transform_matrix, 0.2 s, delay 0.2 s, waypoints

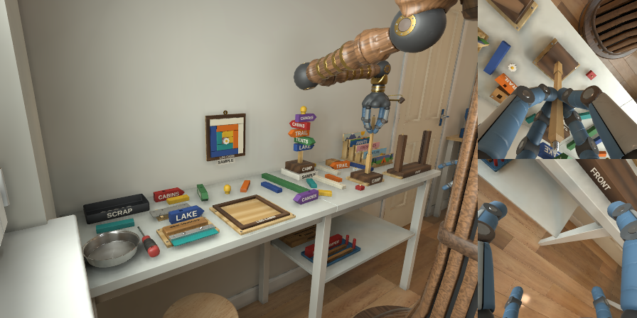R 324 -542 819, 63 9 -77, 12 -99 -1, 195, tips 0 -110 179, 109 0 179, 0 109 179, -109 0 179. L 527 -145 1085, 0 0 -100, -99 -17 0, 7, tips 0 13 179, 13 1 179, 0 -14 179, -14 0 179. Base. Camera -489 990 1309, 89 -37 -26, -39 -92 1
right matrix: 0.767 0.125 0.630 0.324 0.088 -0.992 0.089 -0.542 0.636 -0.012 -0.772 0.819; gripper: 0.195; thumb: 0.000 -0.110 0.179; index: 0.109 0.000 0.179; middle: 0.000 0.109 0.179; ring: -0.109 0.000 0.179
left matrix: 0.172 -0.985 0.002 0.527 -0.985 -0.172 0.001 -0.145 0.000 -0.002 -1.000 1.085; gripper: 0.007; thumb: 0.000 0.013 0.179; index: 0.013 0.001 0.179; middle: 0.000 -0.014 0.179; ring: -0.014 0.000 0.179
base: 0.000 0.000 0.000

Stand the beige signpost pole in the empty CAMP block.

right matrix: 0.766 0.125 0.630 0.324 0.089 -0.992 0.088 -0.542 0.636 -0.011 -0.771 0.819
left matrix: 0.176 -0.984 0.005 0.527 -0.984 -0.176 -0.004 -0.145 0.005 -0.004 -1.000 1.066; gripper: 0.000; thumb: 0.000 0.003 0.173; index: 0.003 0.001 0.173; middle: 0.000 -0.001 0.172; ring: -0.003 0.000 0.173
